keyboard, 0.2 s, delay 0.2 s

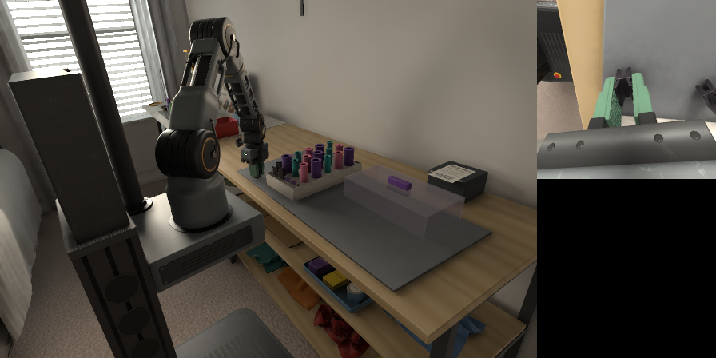R -84 477 1071, -1 100 -1, 65 1 76, 17. Base. Camera 510, -4 43 90, 100 8 0

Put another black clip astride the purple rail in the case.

> d12 r33 s14 e2 x5
